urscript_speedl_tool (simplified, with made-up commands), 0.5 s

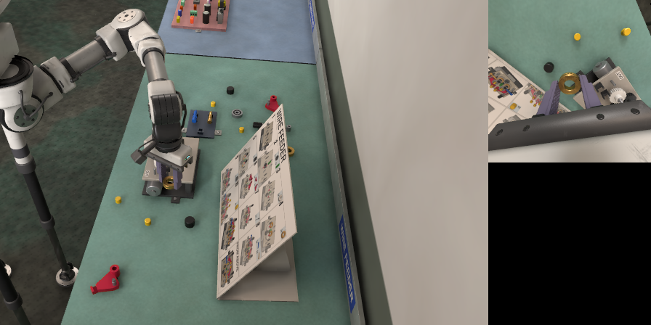R -129 886 847, 1 100 -1, -86 1 51, 35. Base. Camera 1016, 5 69 72, 100 -7 0

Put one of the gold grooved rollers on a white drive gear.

speedl(in_tool([-0.174, 0.155, -0.007, 0.00, 0.00, -0.41]), a=5)
rq_move(187)
set_base([0.000, 0.000, 0.000])
